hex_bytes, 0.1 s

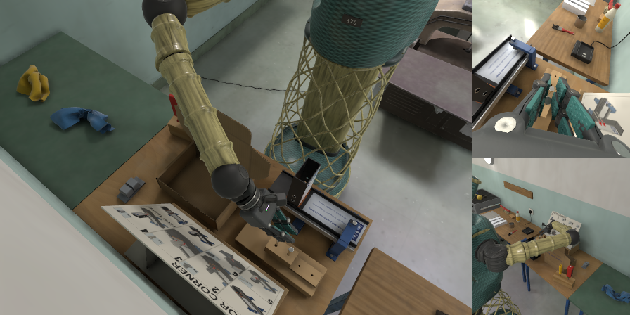R 131 779 256, 63 72 -31, -44 -1 -90, 13. Base. Camera 988, 0 84 54, 100 0 0

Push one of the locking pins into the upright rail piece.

89576C7F982A76779DFFF800800800
